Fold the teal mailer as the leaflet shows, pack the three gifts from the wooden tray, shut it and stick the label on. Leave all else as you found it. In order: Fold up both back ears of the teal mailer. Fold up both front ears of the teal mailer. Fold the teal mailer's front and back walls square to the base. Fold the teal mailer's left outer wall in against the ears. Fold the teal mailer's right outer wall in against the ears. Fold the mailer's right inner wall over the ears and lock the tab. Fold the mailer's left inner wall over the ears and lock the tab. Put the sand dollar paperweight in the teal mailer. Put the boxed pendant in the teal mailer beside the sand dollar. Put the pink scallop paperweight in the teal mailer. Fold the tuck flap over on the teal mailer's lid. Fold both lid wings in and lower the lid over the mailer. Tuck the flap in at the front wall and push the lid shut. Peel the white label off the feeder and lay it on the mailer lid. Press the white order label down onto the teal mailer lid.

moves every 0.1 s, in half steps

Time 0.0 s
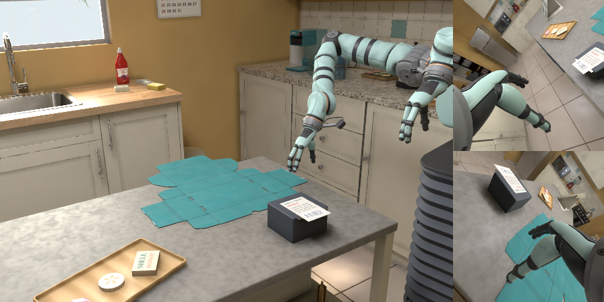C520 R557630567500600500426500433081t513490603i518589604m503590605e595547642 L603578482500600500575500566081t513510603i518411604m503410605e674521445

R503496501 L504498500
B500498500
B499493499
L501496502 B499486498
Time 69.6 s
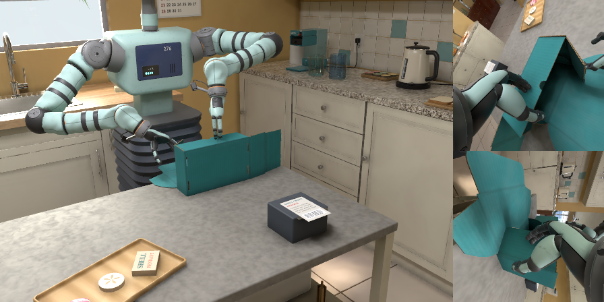C520 R449632590537575445583500556053t513506605i517572605m504571605e342597599 L488611599497597522487477597053t512494605i517429605m504427605e540549661

R529520496483500488500 Li502488499
R531520491483500488500m500501501
R530518485484500490500
R529516478487500491500 Lm499492502
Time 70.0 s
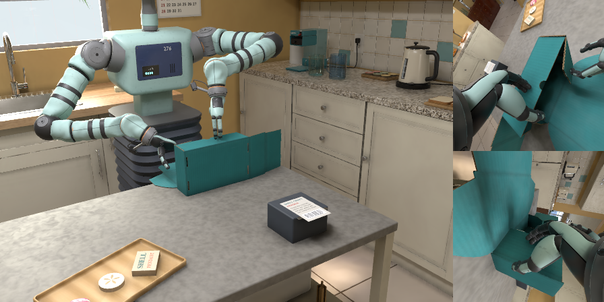C520 R455636588543564437583500556052t513506605i517572605m504571605e345605604 L488611599497597522487477597053t512494605i517429605m504427605e540549661

R527516473490502494500m499502500 Li502488499
R521514467493502495500 Lm499493503
R518510464496500496500m499503500 Li502488499
R514508466495500498500 Li503488499
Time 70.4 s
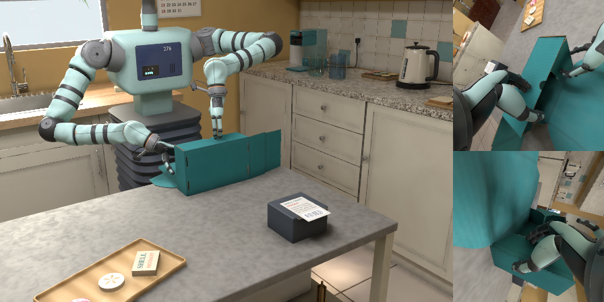C520 R459638582546559433583500556053t513506605i517572605m503573605e349607604 L488611599497597522487478597054t512494605i518428605m503427605e540548661

R512508471 Lm499494503
R508506480m499500501
R504502491500502500500
R502500495m500498501
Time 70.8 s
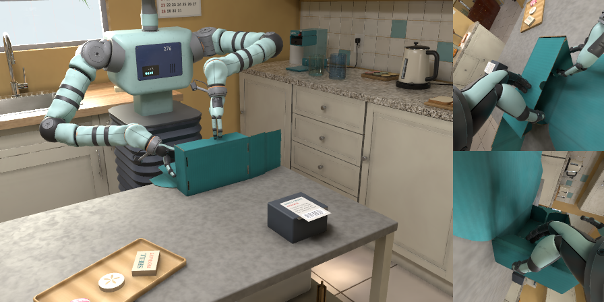C520 R460639579546557432583500556054t513506605i517572605m503575606e350607603 L488611599497597522487478597053t512494605i518427605m503428605e540548661

Lm500493502
Rm500497500 Li501489499
R500500491m500496500
R499502485500504500500 L503528501i501490500
R495504478500506500500m500495500 Li500490500
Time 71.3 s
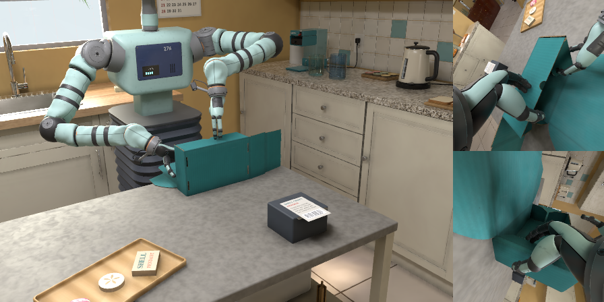C520 R460639578545557432583500555054t513506605i517572605m504575606e350607603 L488611599497597522487478597054t512494605i519427605m503428605e540549661

R494502479503506501500
R490492507507504505500m500494499 Li500490499
R487480540511504508500m499493499 Li500491499
R480464562520502512500m499494499
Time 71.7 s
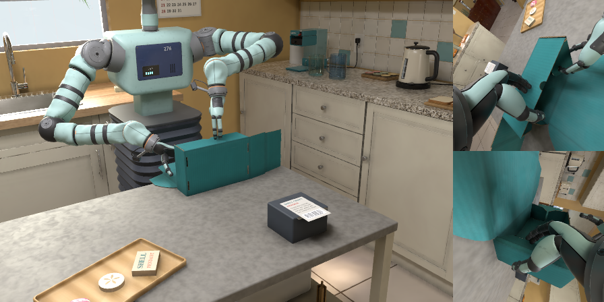C520 R458637581542561433585500553052t513506605i517572605m503571605e349607604 L488611599497598522487478597053t512494605i518428606m503428606e540549661

R473450570529500517500
R470430560539500523500m501500500
R473414543548502529500m501502500 L504528503
R488406522553506534500m500503500
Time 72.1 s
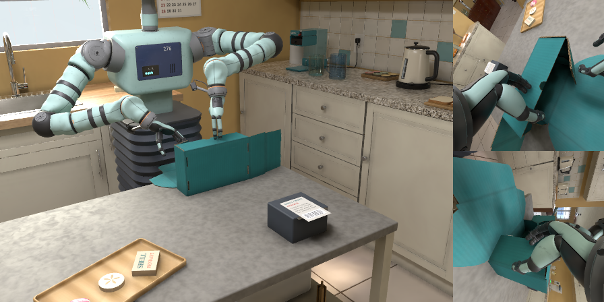C520 R451624595529583452586499552051t513506605i517572605m504569605e348598595 L488611599497598522487478597053t512494605i518427606m503428606e540549661

R509406500554514535500m500503500 Li500491499m501493501
R534416478550528537500
R553432464543538536500
R568458457533546535500 Lm501492501
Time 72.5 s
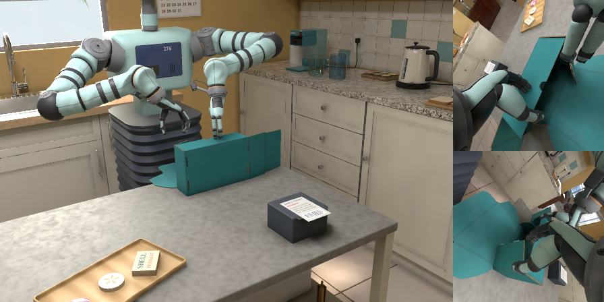C520 R456607593499599483593507535053t513506605i517572605m503572605e366579577 L488611599497597522487478597053t512494605i518428605m503428605e540549661

R572482452523550531500
R567502455512544528500 Li499491499
R555514463505532522500
R532510479501518511500
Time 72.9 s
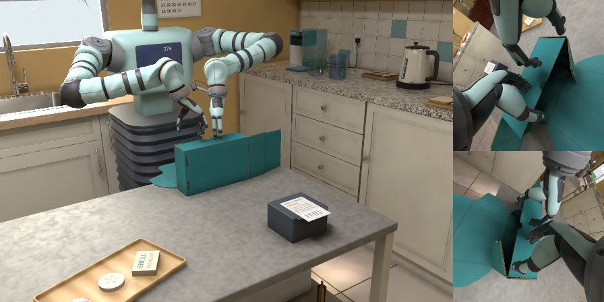C520 R469606584475597499597525506053t513506605i517572605m503572605e386569573 L488611599496597522487478597053t512494605i518428605m503428605e540549661

R510502493 Lm501492502
R501500497 Li499491500
Lm501491502
hold
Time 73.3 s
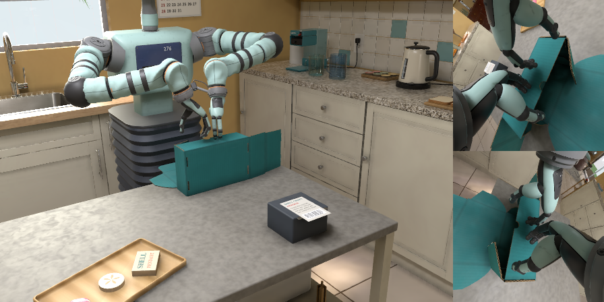C520 R470607583474597499597526503053t513506605i517572605m503572605e388569573 L488611599496597522487478597053t512494605i518427605m503428605e540549661

Lm502491502
R501500497 Li498492500
R502500495
hold
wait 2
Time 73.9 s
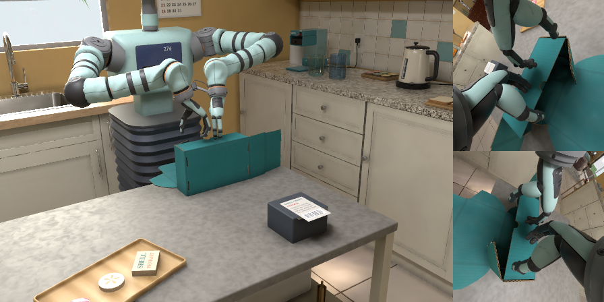C520 R470607583474597499597526503053t513506605i517572605m503572605e388569573 L488611599496597522487478597053t512494605i518428605m503428605e540549661

R500506500
R500514500 Li498492501
R500518500 L504522503
R499518498 L504516503m502490502
